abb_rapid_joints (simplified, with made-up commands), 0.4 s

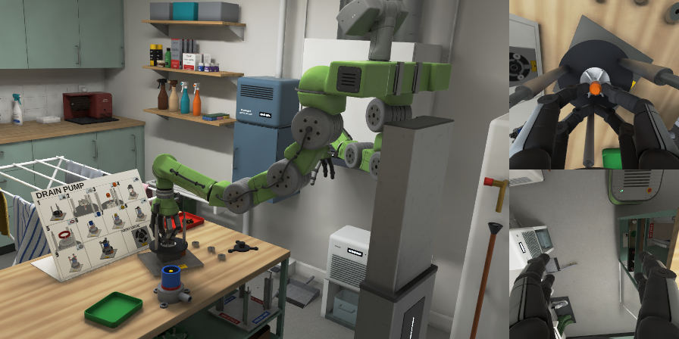R joints 27 -14 90 35 122 145 5, 465 -393 210, 0 0 -100, 0 100 0, 126, tips 18 -74 147, 18 74 147, -18 74 147, -18 -74 147. L joints 14 26 21 57 133 130 131, 593 325 95, 0 0 -100, -98 -21 0, 13, tips 19 16 146, 18 -13 146, -18 -6 146, -18 6 146. Torso joints 847. Base. Camera -624 1213 759, 65 -71 -26, -73 -68 5
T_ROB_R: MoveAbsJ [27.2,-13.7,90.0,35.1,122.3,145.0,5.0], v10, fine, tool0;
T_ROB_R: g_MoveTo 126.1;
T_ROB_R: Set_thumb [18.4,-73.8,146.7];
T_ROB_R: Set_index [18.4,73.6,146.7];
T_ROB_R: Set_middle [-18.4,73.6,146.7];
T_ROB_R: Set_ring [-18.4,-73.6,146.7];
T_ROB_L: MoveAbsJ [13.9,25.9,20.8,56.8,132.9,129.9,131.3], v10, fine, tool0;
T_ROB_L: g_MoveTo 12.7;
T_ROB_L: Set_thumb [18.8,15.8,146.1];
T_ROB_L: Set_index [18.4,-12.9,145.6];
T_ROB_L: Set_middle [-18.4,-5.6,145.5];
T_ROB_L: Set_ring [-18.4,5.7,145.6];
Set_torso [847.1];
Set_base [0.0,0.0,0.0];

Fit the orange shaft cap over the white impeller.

T_ROB_R: MoveAbsJ [27.2,-13.6,89.8,35.1,122.3,145.0,5.1], v10, fine, tool0;
T_ROB_L: MoveAbsJ [14.0,26.0,20.8,56.7,132.9,130.1,131.2], v10, fine, tool0;
T_ROB_L: g_MoveTo 18.7;
T_ROB_L: Set_thumb [18.9,19.2,145.3];
T_ROB_L: Set_index [18.4,-16.6,145.1];
T_ROB_L: Set_middle [-18.4,-9.0,144.9];
T_ROB_L: Set_ring [-18.4,9.2,145.0];
Set_base [0.0,-0.2,0.0];
